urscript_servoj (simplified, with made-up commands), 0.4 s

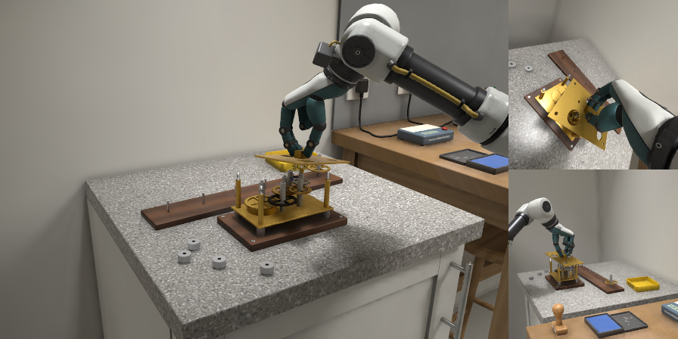R joints 12 34 110 23 -84 21, 483 -395 1007, -1 0 -100, 98 -20 -1, 9, tips 15 38 123, 23 61 125, 6 61 125, -10 43 55, -22 42 51. Torso joints 440. Base. Camera 198 306 1227, 45 -83 -32, -88 -48 0
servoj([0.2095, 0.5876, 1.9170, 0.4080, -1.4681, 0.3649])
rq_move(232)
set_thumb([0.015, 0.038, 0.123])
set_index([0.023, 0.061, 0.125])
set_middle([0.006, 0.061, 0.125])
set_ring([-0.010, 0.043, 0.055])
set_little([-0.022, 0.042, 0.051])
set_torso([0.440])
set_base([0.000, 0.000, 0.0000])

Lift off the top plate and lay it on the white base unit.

servoj([0.0412, 0.9533, 1.9273, 0.8761, -1.1777, 0.1911])
rq_move(255)
set_thumb([0.018, 0.057, 0.115])
set_index([0.022, 0.051, 0.121])
set_middle([0.006, 0.050, 0.119])
set_ring([-0.011, 0.044, 0.055])
set_base([0.000, 0.000, 0.0001])
